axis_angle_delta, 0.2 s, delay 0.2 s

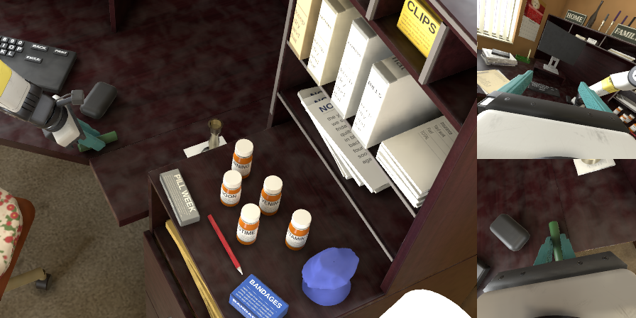R 530 -650 739, 0 -56 -83, -100 0 0, 21. L 549 -82 1130, 62 -78 -8, -75 -62 22, 110. Camera -506 -354 2148, 49 -33 -81, -46 -89 8

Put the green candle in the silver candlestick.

right position: -0.1 -0.3 4.0; rotation: -0.10 0.67 0.74 4.1; gripper: 0.0
left position: 0.0 0.0 0.0; rotation: -0.70 -0.72 0.03 0.1
